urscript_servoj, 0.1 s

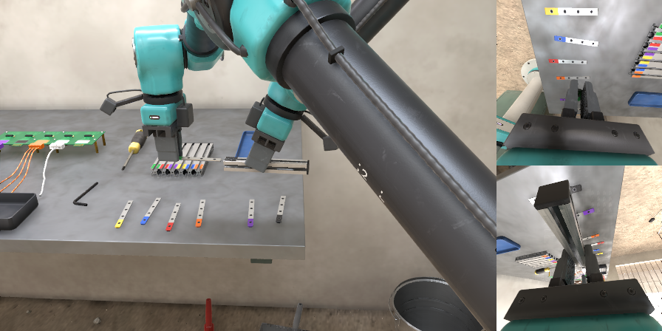R joints -25 43 107 -34 18 11, 646 26 120, 30 28 -91, -68 73 0, 20. L joints -13 55 67 -22 64 -114, 771 139 124, 0 0 -100, 68 -74 0, 9. Camera 38 476 463, 74 -52 -42, -59 -81 -4
servoj([-0.4449, 0.7478, 1.8735, -0.5967, 0.3101, 0.1970]) # right
rq_move(201) # right
servoj([-0.2297, 0.9616, 1.1771, -0.3768, 1.1126, -1.9824]) # left
rq_move(231) # left

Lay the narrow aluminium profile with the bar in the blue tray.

servoj([-0.4451, 0.7476, 1.8732, -0.5961, 0.3109, 0.1965]) # right
rq_move(255) # right
servoj([-0.2350, 0.9523, 1.1974, -0.3771, 1.1050, -1.9735]) # left
rq_move(255) # left
